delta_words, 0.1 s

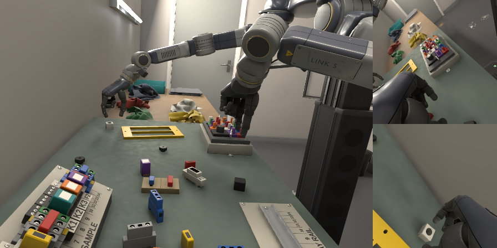R -263 266 993, 1 100 0, -87 1 -50, 26, tips 15 18 125, 15 75 125, 7 44 74, -10 40 66, -21 39 60. L 149 177 620, 0 100 0, 6 0 -100, 21, tips 15 -21 124, 15 -72 126, 6 -43 74, -10 -40 66, -21 -39 60. Base. Camera 1179, 2 28 96, 100 -8 0

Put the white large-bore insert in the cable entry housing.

R left 16 down 1 cw 6 open 1t500500500i500499500m500500500r500500500l500500500 L right 0 tipaway 0 close 1t500500500i500500500m500500500r500500500l500500500 B500500500
